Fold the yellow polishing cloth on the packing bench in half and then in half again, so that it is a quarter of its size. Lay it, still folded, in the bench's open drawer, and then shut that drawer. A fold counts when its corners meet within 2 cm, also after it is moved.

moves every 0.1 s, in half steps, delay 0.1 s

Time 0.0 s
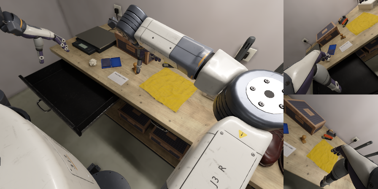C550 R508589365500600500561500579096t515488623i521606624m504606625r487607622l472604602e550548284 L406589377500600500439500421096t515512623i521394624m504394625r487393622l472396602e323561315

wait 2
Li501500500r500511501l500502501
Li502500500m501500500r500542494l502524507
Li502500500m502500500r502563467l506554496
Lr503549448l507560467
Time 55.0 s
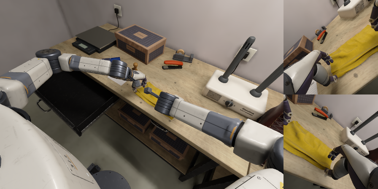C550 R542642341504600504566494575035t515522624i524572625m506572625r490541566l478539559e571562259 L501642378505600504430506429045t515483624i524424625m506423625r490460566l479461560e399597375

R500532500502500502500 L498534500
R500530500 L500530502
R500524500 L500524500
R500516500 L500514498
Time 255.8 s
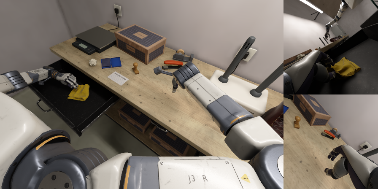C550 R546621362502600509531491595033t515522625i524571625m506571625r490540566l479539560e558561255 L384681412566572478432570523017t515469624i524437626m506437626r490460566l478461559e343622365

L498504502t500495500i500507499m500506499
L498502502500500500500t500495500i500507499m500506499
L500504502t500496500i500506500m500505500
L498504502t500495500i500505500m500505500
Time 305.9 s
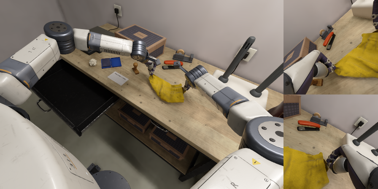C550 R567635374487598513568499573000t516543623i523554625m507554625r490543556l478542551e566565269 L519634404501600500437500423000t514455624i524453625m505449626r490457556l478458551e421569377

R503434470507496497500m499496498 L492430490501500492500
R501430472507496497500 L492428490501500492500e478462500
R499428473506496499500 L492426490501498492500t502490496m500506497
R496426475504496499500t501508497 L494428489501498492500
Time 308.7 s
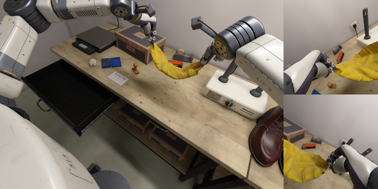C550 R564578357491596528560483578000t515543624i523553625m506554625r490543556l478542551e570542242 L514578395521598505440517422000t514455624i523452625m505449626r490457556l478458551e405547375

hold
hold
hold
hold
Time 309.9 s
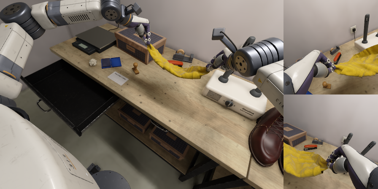C550 R571583352477590536560484578000t515543624i523553625m506554625r490543556l478542551e575550232 L508583399536593491440515421000t514455624i523452625m505449626r490457556l478458551e394555376

R521514483508498514500e507520475 L481514515488504486500
R512510490e503508484 L490508508493502493500
Rt501508497e501500496 L498502502
hold
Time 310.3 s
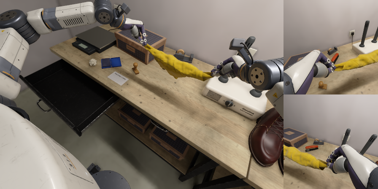C550 R575586348468586540561486578000t515543624i523553625m506554625r490543556l478542551e577555227 L505586402545587482440515421000t514455624i523452625m505449626r490457556l478458551e387560376

hold
hold
hold
hold
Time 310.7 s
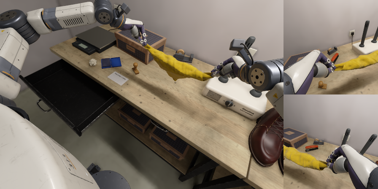C550 R575586348468586540561486578000t515543624i523553625m506554625r490543556l478542551e577555226 L505586402545587481440514421000t514455624i523452625m505449626r490457556l478458551e387560376

hold
hold
hold
hold
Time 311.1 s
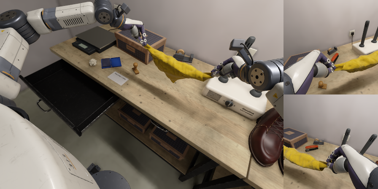C550 R575586348468586540561486578000t515543624i523553625m506554625r490543556l478542551e577555227 L505586402545587481440514421000t514455624i523452625m505449626r490457556l478458551e387560376

hold
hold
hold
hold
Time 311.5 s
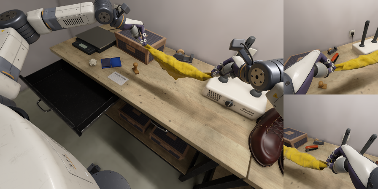C550 R575586348468586540561486578000t515543624i523553625m506554625r490543556l478542551e577555227 L505586402545587481440514421000t514455624i523452625m505449626r490457556l478458551e387560376

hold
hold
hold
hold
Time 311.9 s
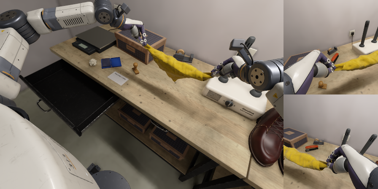C550 R575586348468586540561486578000t515543624i523553625m506554625r490543556l478542551e577555227 L505586402545587481440514421000t514455624i523452625m505449626r490457556l478458551e387560376

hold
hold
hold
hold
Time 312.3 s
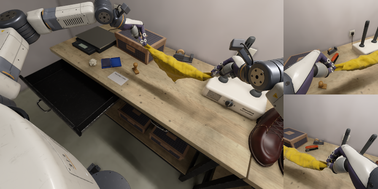C550 R575586348468586540561486578000t515543624i523553625m506554625r490543556l478542551e577555227 L505586402545587481440514421000t514455624i523452625m505449626r490457556l478458551e387560376

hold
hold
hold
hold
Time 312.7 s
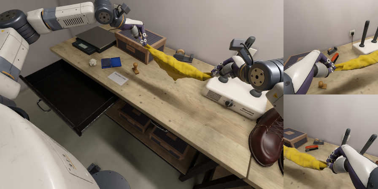C550 R575586348468586540561486578000t515543624i523553625m506554625r490543556l478542551e577555227 L505586402545587481440514421000t514455624i523452625m505449626r490457556l478458551e387560376

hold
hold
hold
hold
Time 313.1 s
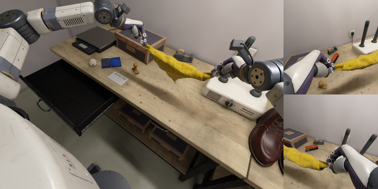C550 R575586348468586540561486578000t515543624i523553625m506554625r490543556l478542551e577555227 L505586402545587481440514421000t514455624i523452625m505449626r490457556l478458551e387560376

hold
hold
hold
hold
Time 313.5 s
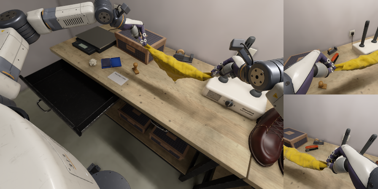C550 R575586348468586540561486578000t515543624i523553625m506554625r490543556l478542551e577555227 L505586402545587481440514421000t514455624i523452625m505449626r490457556l478458551e387560376

R494502489 L492502490
R484506477 L482506478
R474508465 L472508464
R465508457 L467508456
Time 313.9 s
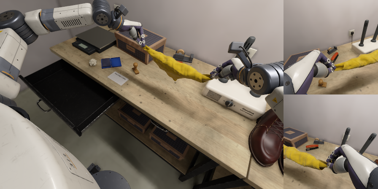C550 R573587345468586540561486578000t515543624i523553625m506554625r490543556l478542551e577555224 L503587399545587482440514421000t514455624i523452625m505449626r490457556l478458551e385561375

R462510451 L462510451
R462512449 L461512448
R461514448500498502500e495506450 L461514448
R461514448 L461514448
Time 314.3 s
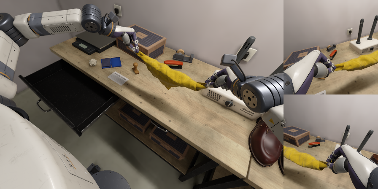C550 R565589335468586540561486578000t515543624i523553625m506554625r490543556l478542551e576557215 L495589389545587482440515421000t514455624i523452625m505449626r490457556l478458551e377562373

R461512448 L461514448
R461512448 L461512448
R461514446 L461512448
R461514448 L461514448e461504481
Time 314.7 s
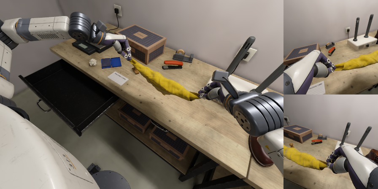C550 R557592324468586540561486578000t515543624i523553625m506554625r490543556l478542551e575559205 L486592378545587482440515421000t514455624i523452625m505449626r490457556l478458551e368565370

R461516448 L461516448e461502479
R462520451 L462520451
R465530455 L467532456
R472542462 L472542462
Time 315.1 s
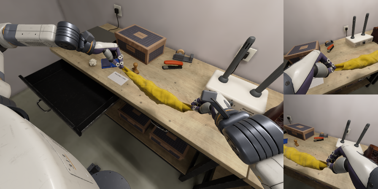C550 R549596313468586540561486578000t515543624i523553625m506554625r490543556l478542551e573563195 L478596367545587482440515421000t514455624i523452625m505449626r490457556l478458551e359566366

R481554472 L479554472
R487560483 L487560483
R493560493 L493562493
R498558498 L498558498
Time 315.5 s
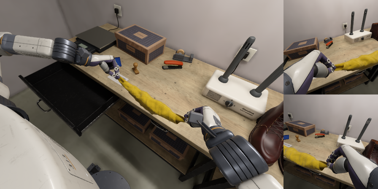C550 R545607308468586540560486579000t515543624i523553625m506554625r490543556l478542551e571568190 L474607362545587482440514421000t514455624i523452625m505449626r490457556l478458551e355570363

R500546500 L500546500
R500532500 L500532500
R500518500 L500516500
hold
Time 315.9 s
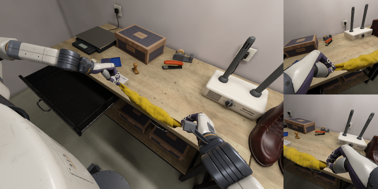C550 R545616308467586540560486579000t515543624i523553625m506554625r490543556l478542551e571570190 L474616362545587481440514421000t514455624i523452625m505449626r490457556l478458551e355573363

hold
hold
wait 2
R502498500
L502498502
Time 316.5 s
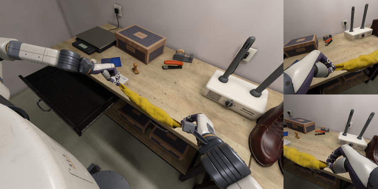C550 R545616308467586540560486579000t515543624i523553625m506554625r490543556l478542551e571571190 L474616362545587481440514421000t514455624i523452625m505449626r490457556l478458551e355573363

hold
L500500500
hold
hold
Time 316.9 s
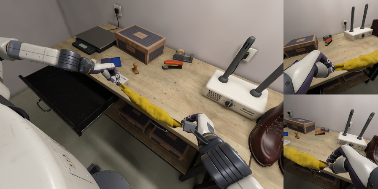C550 R545616308467586540560486579000t515543624i523553625m506554625r490543556l478542551e571570190 L474616362545587481440514421000t514455624i523452625m505449626r490457556l478458551e355573363

L500500500
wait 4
R492500490498500502500 L494500491498500502500
R483502481495500503500 L485500481495500503500
R478502474493500505500 L479502472493500505500
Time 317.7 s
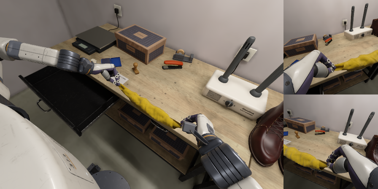C550 R544616307467586539561488579000t515543624i523553625m506554625r490543556l478542551e571571189 L473616361544587480440513421000t514455624i523452625m505449626r490457556l478458551e355573363

R475506469491500506500 L475506469491500506500
R480520474491500506500 L480518474490500508500
R487532483491500506500 L487530483490500508500
R493534493491500506500 L493534493491500506500
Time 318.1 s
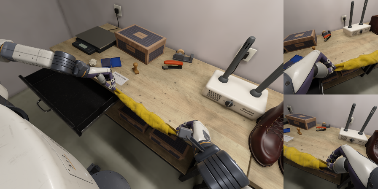C550 R539619301463587534561495579000t515543624i523553625m506554625r490543556l478542551e569571186 L469618355540588475440505421000t514455624i523452625m505449626r490457556l478458551e352573361

R496528497493500505500 L498530498493500505500
R498516500 L500516498
hold
L498500498
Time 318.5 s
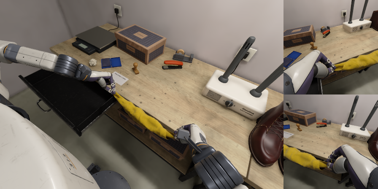C550 R538623300461587531561500579000t515543624i523553625m506554625r490543556l478542551e570572187 L468623354538588472440500420000t514455624i523452625m505449626r490457556l478458551e353574361

hold
hold
hold
hold
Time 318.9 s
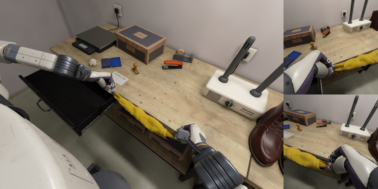C550 R539623300461587531561500579000t515543624i523553625m506554625r490543556l478542551e570572187 L468623354538588472439500420000t514455624i523452625m505449626r490457556l478458551e353574361

hold
hold
hold
hold
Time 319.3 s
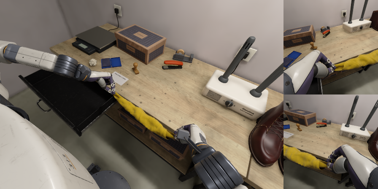C550 R539623300461587531561499579000t515543624i523553625m506554625r490543556l478542551e570572187 L468623354538588472439500420000t514455624i523452625m505449626r490457556l478458551e353574361

hold
hold
R508502510502500498500e503494507 L508502512502500498500
R517506519e507494516 L517506521505500497500
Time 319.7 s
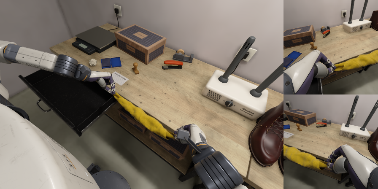C550 R539623300461587531561499579000t515543624i523553625m506554625r490543556l478542551e570572187 L468623354538588472439501420000t514455624i523452625m505449626r490457556l478458551e353574361

R525510531505498497500e510494524 L525512531505500497500e520500516
R529514540507498495500e513496531 L529514540507500495500e522498514
R533514544509500494500 L533512544507500493500
R533514544509502494500 L533514544509500494500
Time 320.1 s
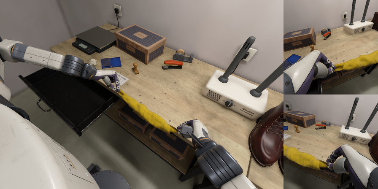C550 R544626307463587534560494580000t515543624i523553625m506554625r490543556l478542551e572571192 L474626361541588476439506421000t514455624i523452625m505449626r490457556l478458551e356574364

R533514542509500494500 L533514544509500494500
R533514542509500494500 L533516544509500494500
R533516542509500494500 L533518542507500493500
R533520544509500494500 L533520542509500494500
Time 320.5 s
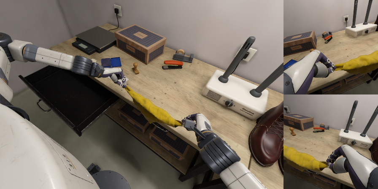C550 R551629317467586540560487579000t515543624i523553625m506554625r490543556l478542551e575571199 L481629371544588481440513421000t514455624i523452625m505449626r490457556l478458551e362576367

R533522542509500494500 L533520544510500492500
R533522541509500494500 L533522542510498492500
R531524540509500494500 L531524542509498494500e526512513
R531526542510502492500 L531526540509500494500
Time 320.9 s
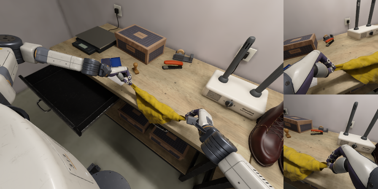C550 R558633326471584545559479578000t515543624i523553625m506554625r490543556l478542551e576575207 L488633380549586486441522422000t514455624i523452625m505449626r490457556l478458551e368580370

R531526540509502494500 L531528540507500493500
R531526540509500494500e501540529 L529528540507500493500
R530526538507500493500e498550524 L529526540509500494500
R528524536507500493500e496548520 L526524535509500494500
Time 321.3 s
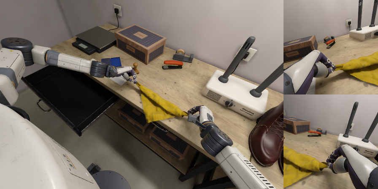C550 R565639335475583550558471576000t515543624i523553625m506554625r490543556l478542551e577581213 L495639389553584491441529424000t514455624i523453625m505449626r490457556l478458551e374584372

R523518529507500495500e495540515 L521518528507498495500
R517514521505500497500e496532511 L515514521505498497500
R508508510e497518506 L508506512
R504502503502502498500e498510500
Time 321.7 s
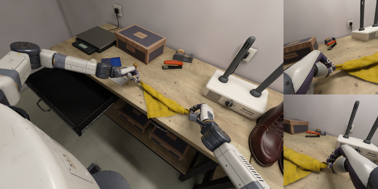C550 R569643340477582553557467575000t515543624i523553625m506554625r490543556l478542551e577589217 L499643394555583495443534425000t514455624i523453625m505449626r490457556l478458551e378588373

R500498500 L500500500
hold
hold
hold
hold
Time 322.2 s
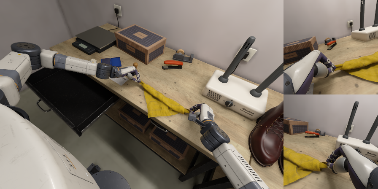C550 R570643341478581554557466575000t515543624i523553625m506554625r490543556l478542551e576590217 L499643394555583495443534425000t514455624i523453625m505449626r490457556l478458551e379589373

R498502500
hold
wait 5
L502504498
L505510497500502498500
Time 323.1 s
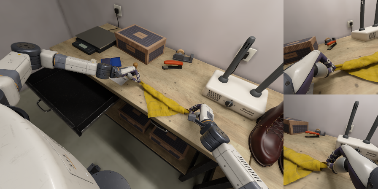C550 R569643340478581554557466575000t515543624i523553625m506554625r490543556l478542551e576591217 L499643394555583495443534425000t514455624i523453625m505449626r490457556l478458551e379589373

L507516495
L507516497
hold
hold
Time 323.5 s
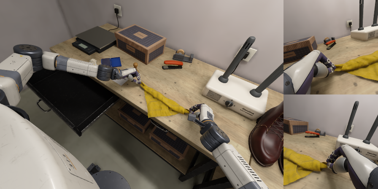C550 R569643341478581554557466575000t515543624i523553625m506554625r490543556l478542551e576591217 L500646394556583495443534426000t514455624i523453625m505449626r490457556l478458551e380591373

L500500498
hold
hold
hold
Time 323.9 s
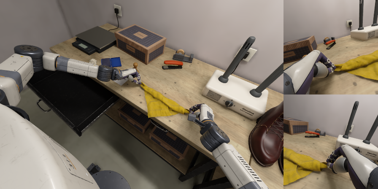C550 R569643341478581554557466575000t515543624i523553625m506554625r490543556l478542551e576591217 L500646393556583495443534426000t514455624i523453625m505449626r490457556l478458551e380592373

L500502500502498502500t502490497i499505498
Lt502499499i501496501m501499499r500501502l500500501
L500500500t501515501i501484502m501485500r500501503l500501503
L498498502t501528501i500475501m501478500r500502508l501503506
L489486502502500502500t500526500i500480500m500481499r500501505l501502506
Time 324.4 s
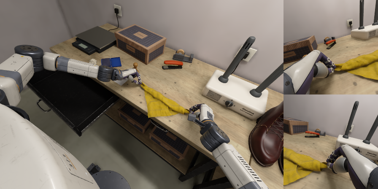C550 R569643341478581554557466575000t515543624i523553625m506554625r490543556l478542551e576591217 L500646393555583496443534425000t515458624i525447626m506444625r490458558l478459552e380592373

L482472499504498503500t500514500i499486499m500488500
L476458477508496503500t500505499m500495500r500500502
L472454452513492504500t500501500l500500502
L475462426522490504500r500500502e481496494
